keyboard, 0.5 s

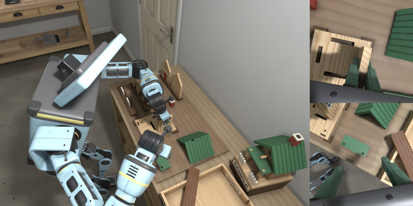R 24 833 480, 17 93 34, 90 0 -44, 80. L 67 961 762, 29 95 14, 41 1 -91, 11. Base. Camera 1923, 0 73 68, 100 0 0

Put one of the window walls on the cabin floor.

L> f10 x11
